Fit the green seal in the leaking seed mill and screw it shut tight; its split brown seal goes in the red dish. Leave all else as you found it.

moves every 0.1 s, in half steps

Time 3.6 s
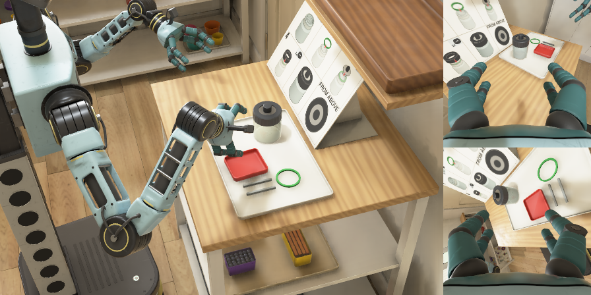C544 R499756529534572560480568430088t519448631i519552631m481552631r481448631e436772465 L474765622572537441436500423097t519557631i519443632m481443632r481557632e372790660

R524498555511566562500 L541528464496502495500
R524498555510568560500e561422494 L539528465494502495500
R524498555510572558500e564430509 L539528463494504495500
R526498555507574556500e571448532 L539530463496504495500
R526498555506576553500e574472556 L539530463496502495500
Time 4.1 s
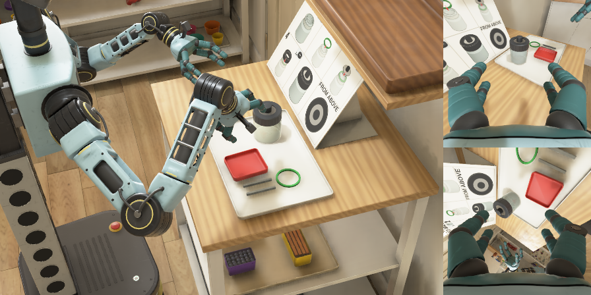C544 R505756541528583548423549460088t519448631i519552631m481552631r481448631e450757465 L483771614571532438434499425097t519557631i519443632m481443632r481557632e377792654

R526498557505576551500 L539530465496502495500
R525498559505576549500 L539530465496502495500
R525500559502578546500 L539530465496502495500
R524502557499580544500 L537530465496502495500
R524502557499582542500 L537530465496502495500
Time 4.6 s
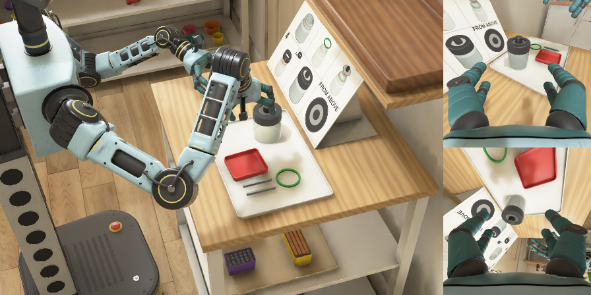C544 R511757553520591536402517513088t519448631i519552631m481552631r481448631e465755482 L492778606571528435433500426097t519557631i519443632m481443632r481557632e382793649

R522502558497582539500 L537530463496502495500
R522504556497582537500 L539530463496502495500e527502466
R523506554494584533500 L539532465496502495500e529500466
R523508554493586531500 L538530467496502495500e527498466
R523510554492586528500e522468577 L532528469497502497500e527498473
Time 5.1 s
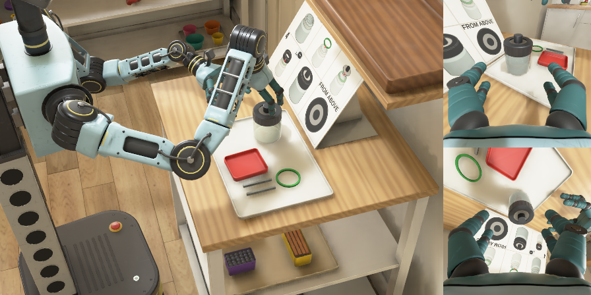C544 R516758564512597522427494568088t519448631i519552631m481552631r481448631e473751501 L501785598571524433431500427097t519557631i519443632m481443632r481557632e388793642

R521512552489588526500e517462568 L527524473497502497500
R520512550489588524500e514456565 L522522476
R519514548488588521500e511450562 L519518481
R518520545487588519500e507448556 L514514485499500498500
R516522537488582514500e506444546 L511510488
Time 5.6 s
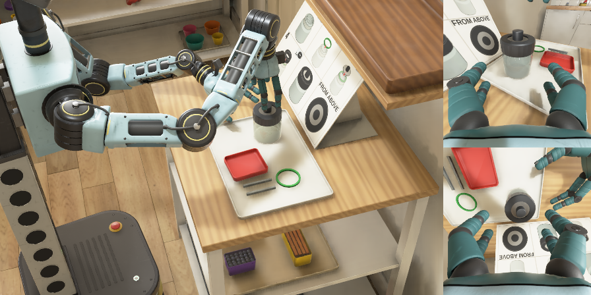C544 R521762574504600507484494599088t519448631i519552631m481552631r481448631e476742515 L506789593570522432430500428097t519557631i519443632m481443632r481557632e392793638

R510522526488568510500e502452533 L508508491499500498500
R507520517492552507500e499468523 L505506494
R502516508495534504500e501480516 L503504495
R501512504496522501500e499490509
R498506501
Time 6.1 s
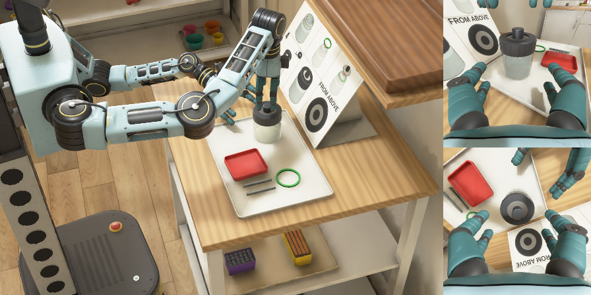C544 R523766577500600500517500599088t519448631i519552631m481552631r481448631e476735520 L507791592570521432430500428097t519557631i519443632m481443632r481557632e393793637

R498502501500504500500
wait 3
R497498499
hold
R495496497
hold
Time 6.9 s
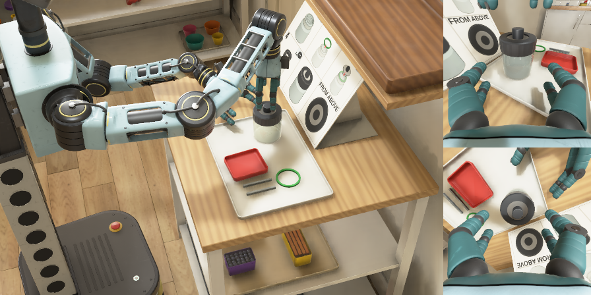C544 R523766577500600500518500598088t519448631i519552631m481552631r481448631e476734520 L507791592570521432430500428097t519557631i519443632m481443632r481557632e393793637

hold
hold
R496508501500504500500t500502500i500498500m500498500r500502500 L505498490499502498500
R496518501500512500500t500505501i500493501m500493501r500507501 L515500481
R496536501500520500500t500502500i500498500m500498500r500502500 L531502465
R496548501500524500500t500507500i500490500m500490500r500510500 L541506458498500501500
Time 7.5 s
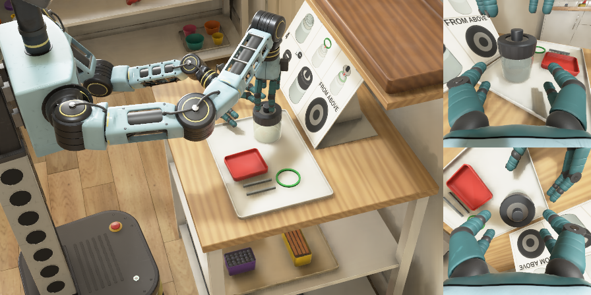C544 R522769577500600500523500597081t519451632i519548632m481548632r481452632e476736520 L509791589570520431430500429097t519557631i519443632m481443632r481557632e395792635

R494554502500522500500t500499499i500502499m500502499r500498499 L546508452
R496550501 L544510453
R496542501500508500500t500496500 L539510458
R496534501 L531508465t500495500i500505500m500505500r500495500
R496524501 L522506476t500489500i500511500m500511500r500489500
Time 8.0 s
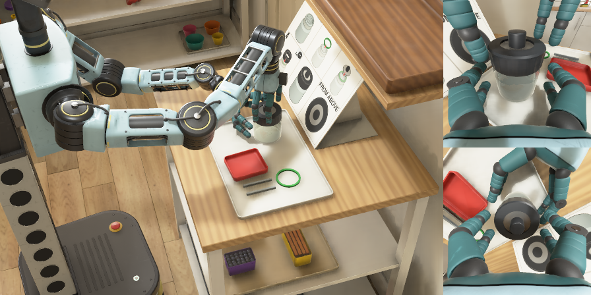C544 R522779577500600500533500594083t519450631i519549631m481550631r481450631e476741518 L519793580569520431430499429095t519555631i519444632m481444632r481556632e404786629

R497516499 L514504485t500489500
L508500491t500489500i500510500m500510500r500490500
Lt500490500i500510500m500510500r500490500
Lt500500499i500499500m500500499r500501500
Rt500506500i500494500m500494500r500506500 Lt500487499i500520499m500522499r500481499
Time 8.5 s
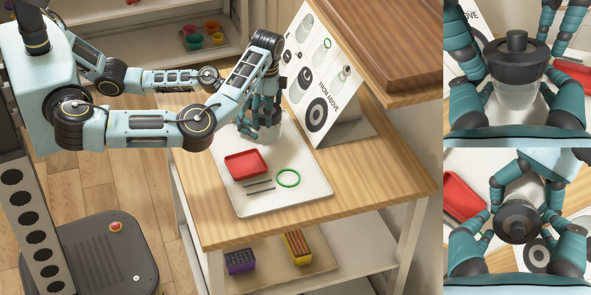C544 R522781577500600500533500594084t519450631i519550631m481550631r481450631e476742518 L521794578570520431430500429073t519544631i519455632m481453631r481545632e406785627

Rt500512500i500488500m500488500r500512500 Lt500473495i500541491m500543491r500459491
Rt500512500i500488500m500488500r500512500 Lt500463491i500555481m500557481r500445481
Rt500506500i500494500m500494500r500506500 Li500553481
Rt500511499i500480498m500479498r500520498
Rt500525495i500459490m500459490r500540490
Rt500536490i500446479m500445479r500554479
R498498501
Rt499533491
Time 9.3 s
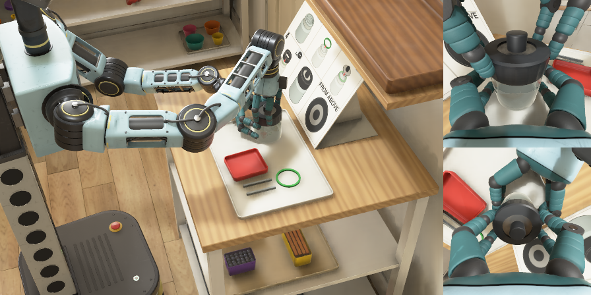C544 R522781577500600500533500594063t519461631i519540631m481541631r481459631e476742518 L521794578570520431430500429066t519540630i519458632m481455631r481543632e407785627

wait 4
R497498503
hold
hold
hold
R496498501500458500500
R498498501500418500500
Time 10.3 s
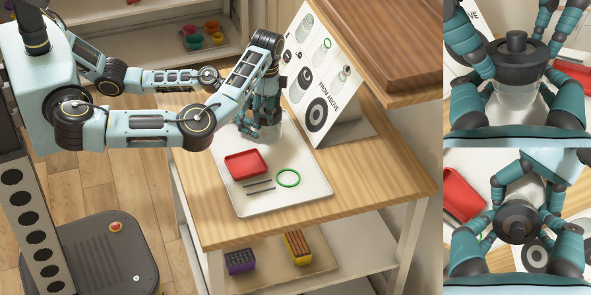C544 R522781577500600500523500597063t519461631i519540631m481541631r481459631e476742518 L521793578570520431430500429066t519540630i519458632m481455631r481543632e407785627

R498498501500380500500
R497498503500366500500
R497498503500358500500
R497498503500356500500
R497498503500356500500
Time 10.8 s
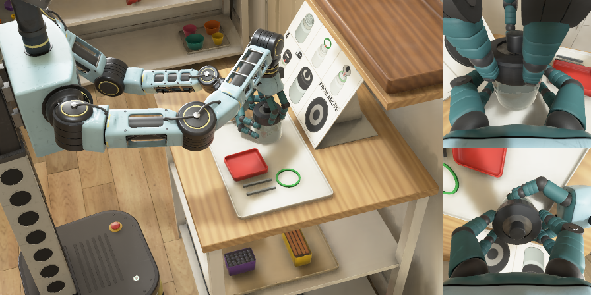C544 R522781577500600500432500573063t519461631i519540631m481541631r481459631e476740517 L521793578570520432430500428066t519540630i519458632m481455631r481543632e407785627

R497498503500356500500 Lt499467492i501551481r501448481
R497498503500356500500
R497498503501356502500
R497498503501358502500 Li501551482m501555482r501448482
R497498503500358500500
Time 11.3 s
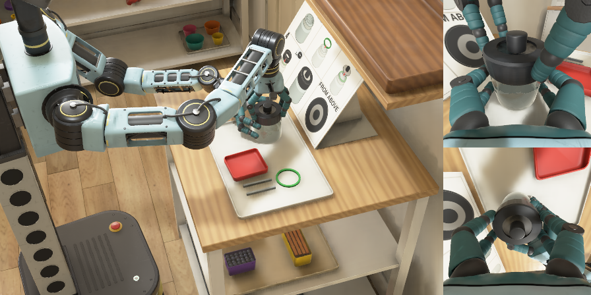C544 R522781577500600500403500478063t519461630i519540631m481541631r481459631e476738517 L521793578570520431430500429066t519540630i519458632m481455631r481543632e407785627

R497498503500356500500
R496498501500356500500
R496498501500356500500
R494498502500358500500
R494498502501358502500
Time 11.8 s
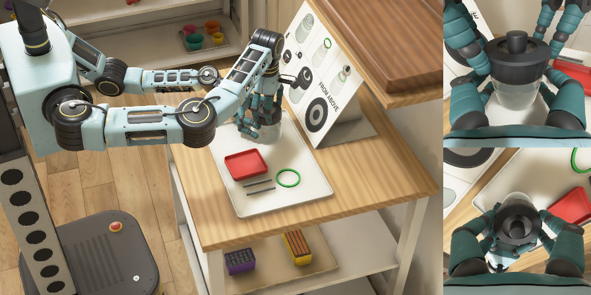C544 R522781577501600499471500404063t519461631i519540631m481541631r481459631e476737517 L521793578570520431430500429066t519540630i519458632m481455631r481543632e406785627

R494498502501356502500
R496498501501356502500
R496498501502356499500
R496496501502358499500
R496496501500358500500
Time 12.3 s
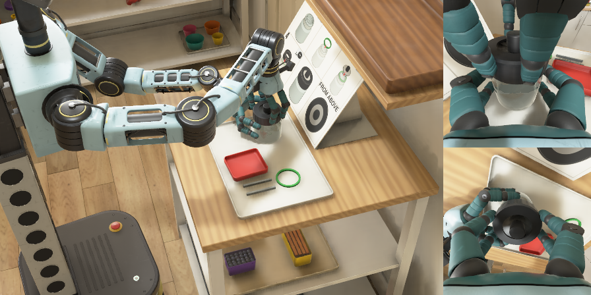C544 R522781577501600500568500427063t519461631i519540631m481541631r481459631e476736516 L521793578570520431430500429066t519540630i519458632m481455631r481543632e407785627

R496496501500356500500
R496496501500356500500
R496496501501358502500
R496496501501360502500
R496496501500358500500
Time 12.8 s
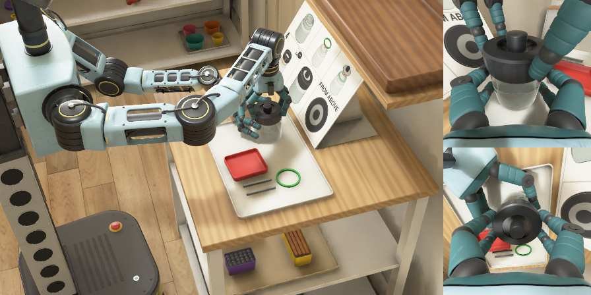C544 R522781577500600500597500523063t519461631i519540631m481541631r481459631e476735516 L521794578570520431430500429066t519540630i519458632m481455631r481543632e407785627

R496496501500366500500t500526495i501459488m501458488r501542488 Lt499467493i501550482m501555482r501449482
R498496501500408500500t500509500i500485499m500485499r500515499
R498498501500460500500t500499500i500501500m500501500r500499500
R498498501500502500500t500497500i500503500m500503500r500497500 Li501550482m501555482r501449482
R496498501500530500500t500496500i500505500m500505500r500496500 Li501551482m501555482r501449482
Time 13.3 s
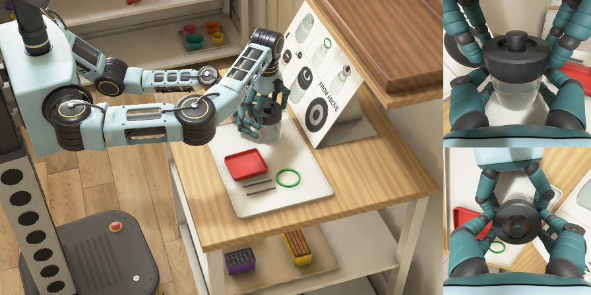C544 R522780577500600500577500564070t519457631i519543631m481544631r481456631e476734516 L521794578570520431430500429066t519540630i519458632m481455631r481543632e407785627

R498498501500566500500t499493500i500507500m500507500r500494500 Li501551482m501555482r501449482
R498498501500600500500i500505500 Li501551482m501555482r501448482
R498498501500624500500t499497500i500502500m500501500r500498500 Li501551482m501555482r501448482
R498498501500632500500 Li501551482m501555482r501448482
R498500501500636500500t500501500r500501500 Li501551482m501555482r501448482
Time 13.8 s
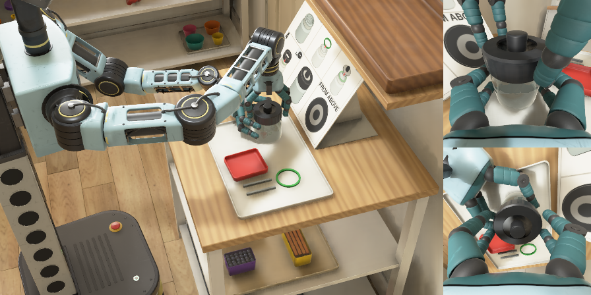C544 R522780578500600500600500493080t518452631i519548631m481548631r481452631e476734517 L521794578570520431430500429066t519540630i519458632m481455631r481543632e407785627

R497500499500636500500 Li501551482m501555482r501448482
R496500499500636500500 Li501551482m501555482r501448482
R496498499499636498500 Li501551482m501555482r501448482
R498498501499636498500 Li501551482m501555482r501448482
R498498501500636500500 Li501551482m501555482r501448482
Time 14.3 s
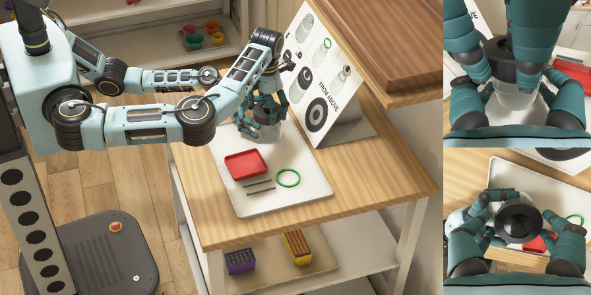C544 R522780577500600500547500412079t518453631i519548631m481548631r481452631e476735516 L521794578570520431430500429066t519540630i519458632m481455631r481543632e407785627

R498500501500634500500 Li501551482m501555482r501448482
R497500499500634500500 Li501551482m501555482r501448482
R497500499500634500500 Li502551482m501555482r501448482
R498498501500636500500e498514507 Li502551482m501555482r502448482
R498498501500636500500 Li502551482m502555482r502448482
